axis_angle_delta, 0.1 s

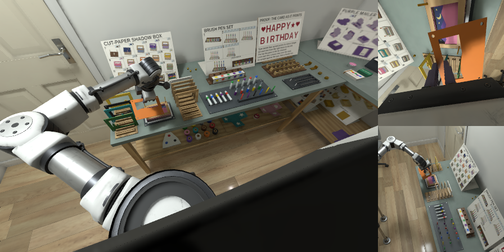R 790 19 148, 36 27 -89, -92 -6 -39, 15. Base. Camera 238 -24 642, 54 -19 -82, -33 -94 0

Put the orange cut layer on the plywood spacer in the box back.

position: 2.1 -3.7 -2.4; rotation: -0.57 0.77 -0.28 16.3; gripper: 0.0
base: 0.0 0.0 0.0
